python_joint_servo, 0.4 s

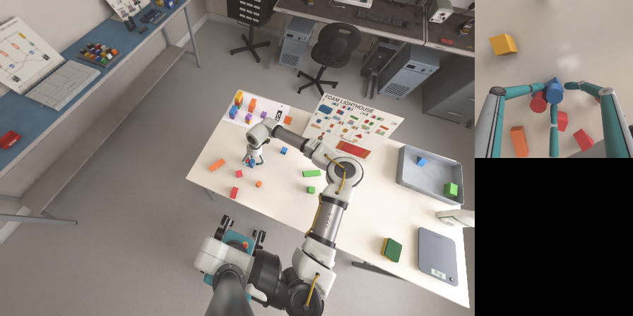R joints 109 9 -112 82 -74 73 45, 535 92 60, 0 0 -100, -92 -39 0, 47, tips 0 -30 199, 26 15 200, -26 15 200. Torso joints 266. Camera 132 19 988, 38 16 -91, 38 -93 0
arm.servo_j([1.910, 0.164, -1.952, 1.425, -1.295, 1.276, 0.781])
arm.gripper.move(0.047)
arm.move_thumb(0.000, -0.030, 0.199)
arm.move_index(0.026, 0.015, 0.200)
arm.move_middle(-0.026, 0.015, 0.200)
torso.move(0.266)

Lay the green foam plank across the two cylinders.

arm.servo_j([1.953, 0.214, -1.933, 1.454, -1.270, 1.314, 0.758])
arm.gripper.move(0.072)
arm.move_thumb(0.000, -0.045, 0.199)
arm.move_index(0.039, 0.022, 0.200)
arm.move_middle(-0.039, 0.022, 0.199)
